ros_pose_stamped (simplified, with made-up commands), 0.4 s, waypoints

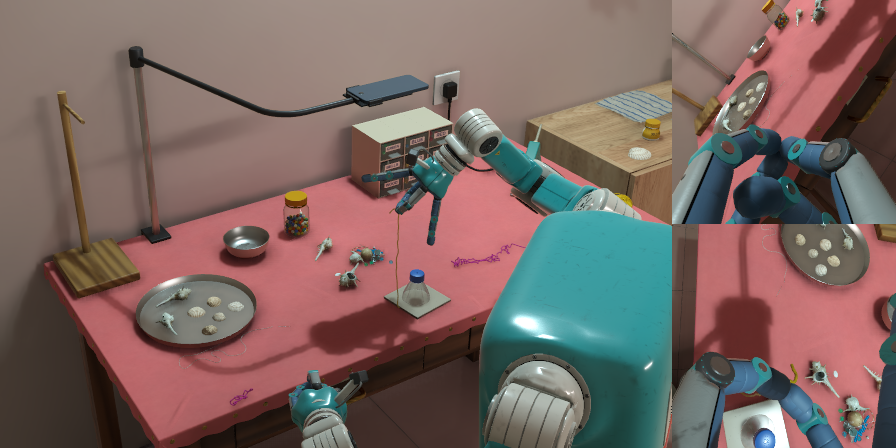R 431 -249 242, 58 39 -72, 30 -92 -25, 0, tips 0 -4 111, 87 0 116, 0 5 111, -87 0 116. L 417 148 120, 54 -81 -24, -83 -56 1, 0, tips 0 6 123, 12 0 124, 0 -6 122, 17 0 79. Camera -106 1186 1106, 36 -78 -50, -91 -42 0
right_pose: {position: {x: 0.4308, y: -0.2491, z: 0.2422}, orientation: {x: -0.922, y: -0.103, z: -0.332, w: 0.172}}
right_gripper: {position: 0.0000}
right_thumb: {thumb_x: 0.0000, thumb_y: -0.0044, thumb_z: 0.1110}
right_index: {index_x: 0.0871, index_y: 0.0000, index_z: 0.1161}
right_middle: {middle_x: 0.0000, middle_y: 0.0051, middle_z: 0.1109}
right_ring: {ring_x: -0.0870, ring_y: 0.0000, ring_z: 0.1162}
left_pose: {position: {x: 0.4172, y: 0.1483, z: 0.1196}, orientation: {x: 0.696, y: -0.368, z: 0.542, w: 0.292}}
left_gripper: {position: 0.0000}
left_thumb: {thumb_x: 0.0000, thumb_y: 0.0058, thumb_z: 0.1227}
left_index: {index_x: 0.0119, index_y: 0.0000, index_z: 0.1237}
left_middle: {middle_x: 0.0000, middle_y: -0.0062, middle_z: 0.1224}
left_ring: {ring_x: 0.0172, ring_y: 0.0000, ring_z: 0.0789}

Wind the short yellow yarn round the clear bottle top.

right_thumb: {thumb_x: 0.0000, thumb_y: -0.0014, thumb_z: 0.1088}
right_index: {index_x: 0.0869, index_y: 0.0000, index_z: 0.1164}
right_middle: {middle_x: 0.0000, middle_y: 0.0000, middle_z: 0.1078}
right_ring: {ring_x: -0.0868, ring_y: 0.0000, ring_z: 0.1166}
left_thumb: {thumb_x: 0.0000, thumb_y: 0.0060, thumb_z: 0.1226}
left_index: {index_x: 0.0121, index_y: 0.0000, index_z: 0.1233}
left_middle: {middle_x: 0.0000, middle_y: -0.0057, middle_z: 0.1219}
left_ring: {ring_x: 0.0172, ring_y: 0.0000, ring_z: 0.0795}
